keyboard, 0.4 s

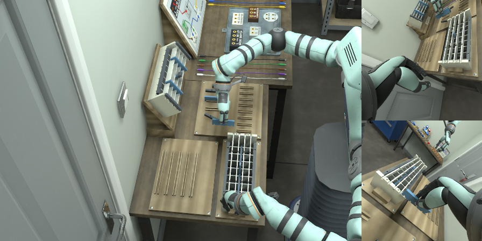R 82 1389 1167, -1 100 -7, -14 -7 -99, 2, tips 12 32 105, 18 47 106, 3 47 105. L 85 1335 752, 0 100 0, 67 0 -74, 14, tips 13 -26 104, 18 -53 106, 3 -53 106. Base. Camera 1523, -5 76 64, 100 6 0

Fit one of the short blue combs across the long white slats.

R> d17 s91 x2
